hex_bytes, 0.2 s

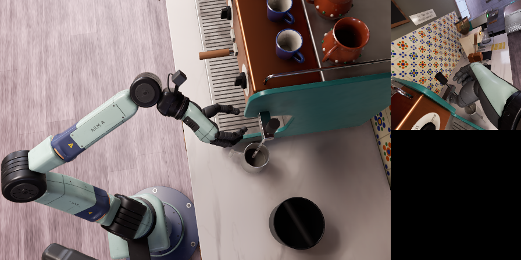R 90 872 274, 88 41 25, 27 -1 -96, 34, tips 15 23 124, 21 72 125, 4 72 125, -13 72 122, -28 74 110. Camera 1296, -2 96 28, 100 2 0

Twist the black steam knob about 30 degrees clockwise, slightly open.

7AE6057D877C94182DBE980681B7F98007EE7FA8007ED7FA8007F08008007F0800
